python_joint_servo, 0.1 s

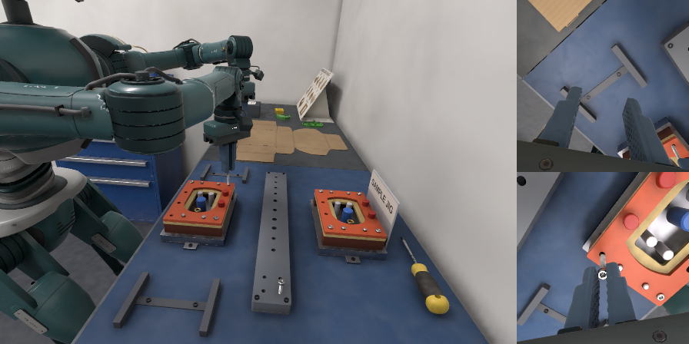R joints 90 3 -88 87 -90 92 -56, 409 74 912, 0 0 -100, -64 -77 0, 9. L joints 102 64 -91 113 -81 97 -93, 407 284 976, 0 0 -100, 60 -80 0, 42. Torso joints 338. Base. Camera 519 -551 1202, -5 90 -43, 100 7 4
right.servo_j([1.565, 0.044, -1.544, 1.520, -1.578, 1.598, -0.976])
right.gripper.move(0.009)
left.servo_j([1.775, 1.116, -1.581, 1.978, -1.417, 1.696, -1.629])
left.gripper.move(0.042)
torso.move(0.338)
base.move(0.000, 0.000, 0.000)

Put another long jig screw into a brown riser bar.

right.servo_j([1.547, 0.043, -1.560, 1.512, -1.593, 1.582, -0.983])
right.gripper.move(0.000)
left.servo_j([1.774, 1.114, -1.582, 1.972, -1.418, 1.696, -1.633])
